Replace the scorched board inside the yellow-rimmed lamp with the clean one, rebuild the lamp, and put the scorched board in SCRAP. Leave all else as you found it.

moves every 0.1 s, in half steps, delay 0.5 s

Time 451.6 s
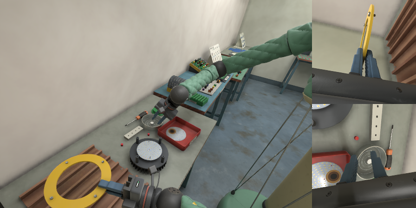C532 R511640435463592515416460536033e617586520 L467621327403501523501600500007e612572239

R499562537492500481500
R502548519
R501514504499500498500 L503494500
R501498502
hold
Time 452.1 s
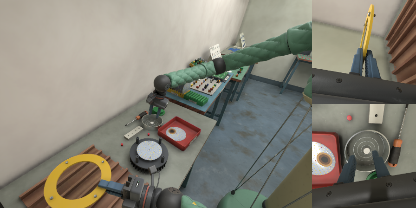C532 R508645451494600502409493540036e616583523 L467621327403501523501600500007e612572239

hold
hold
hold
hold
hold
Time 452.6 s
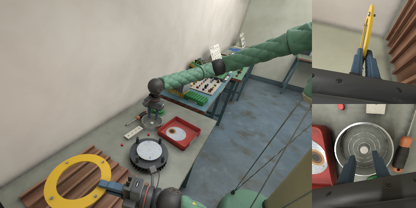C532 R508654455500600499408501540036e616585521 L467621326403501523501600500007e612572239

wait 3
R502514499e485502481
R500532497
R502540499
R503534500
R501526502
R503516500
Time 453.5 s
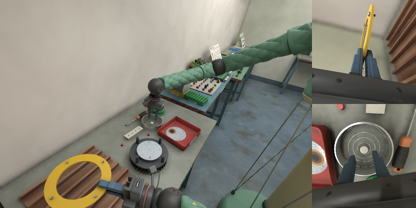C532 R508655455500600500408500540036e616585521 L467621326403501523501600500007e612572239

hold
R503500500
R501498502500500500495
hold
hold
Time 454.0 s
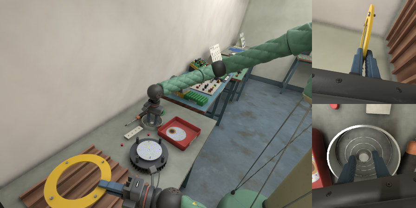C532 R508663454500600500408500540036e616587519 L467622327403501523501600500007e612572239

R503496500500500500495
hold
R501496502500500500495
R501498502
R501498502500500500495
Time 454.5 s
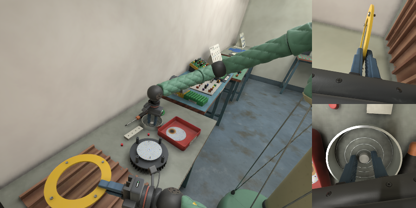C532 R508664454500600500408501540031e616587518 L467622326403501523501600500007e612572239

hold
hold
hold
R503498500500500500495
hold
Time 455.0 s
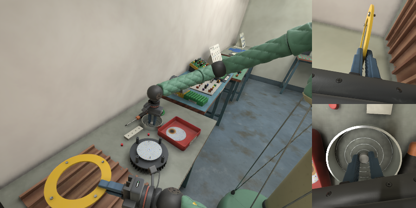C532 R508664454501600500408501540019e616587518 L467622326403501523501600500007e612572239

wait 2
R503478500
R501458502
R501446502
R503444500
R502424496
R500408487
R499420454
R498446422
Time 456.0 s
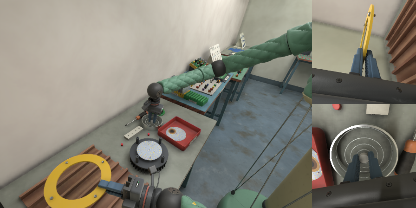C532 R508658454501600500408501540019e616586520 L467622327403501523501600500007e612572239

R498474399e450506435
R496488393e452508428
R497496394
R497494394
R500498392
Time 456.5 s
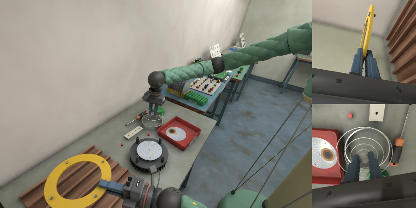C532 R507640445501600500408501540019e611582519 L467621327403501523501600500007e612572239

R500496392
R497496392
R495498396498500501500
R498516409
R499532426
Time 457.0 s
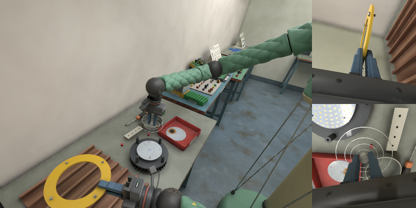C532 R506639417501600500408501540019e601585501 L467622326403501523501600500007e612572239

R501524460
R501506486
hold
hold
hold
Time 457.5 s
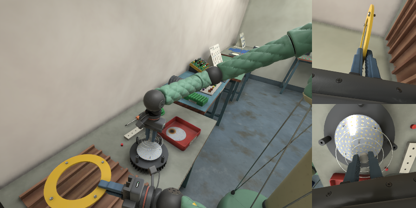C532 R505643392501600500408501540019e595588482 L467622326403501523501600500007e612572239

hold
hold
hold
hold
hold
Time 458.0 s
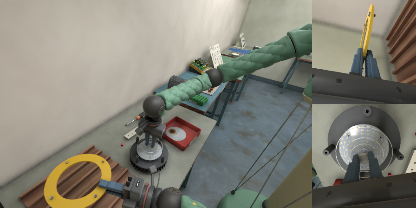C532 R505644390500600499408501540019e595588480 L467621327403501523501600500007e612572239

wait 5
R502506499
R500514497
R502516499
R501512502
R503510503
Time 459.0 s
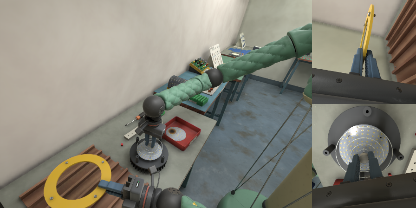C532 R505644390500600499408501540019e595588480 L467622326403501523501600500007e612572239

R504508502
R503504500
hold
hold
hold
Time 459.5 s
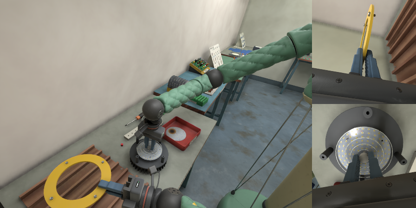C532 R505648389500600499408501540019e595589479 L467622326403501523501600500007e612572239

R503496503500498500515
hold
R503496503500500500500
hold
hold
R503498500
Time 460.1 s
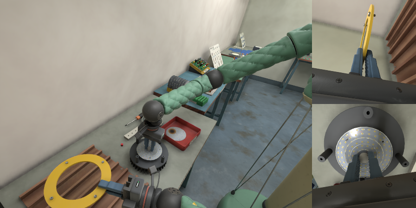C532 R505649389500600500408501539019e596590479 L467622326403501523501600500007e612572239

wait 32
R503486503
R498474504
R477456513
R453448525500498500497e466460486
R429460540500496500500e458452477
R413482548500494500500e458454464
